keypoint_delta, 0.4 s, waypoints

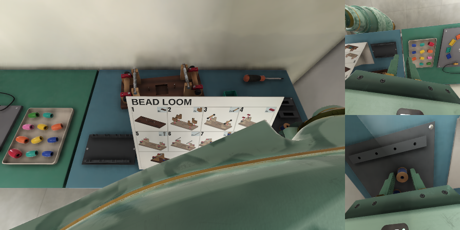R 427 574 165, 0 100 0, -100 0 0, 42. L -406 282 96, 3 100 -6, -95 5 32, 22. Base. Head -23 63. Camera 596, 0 89 45, 100 0 0

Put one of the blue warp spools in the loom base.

R500502499459501499539501499 L500500500500501499500500499 B500500500
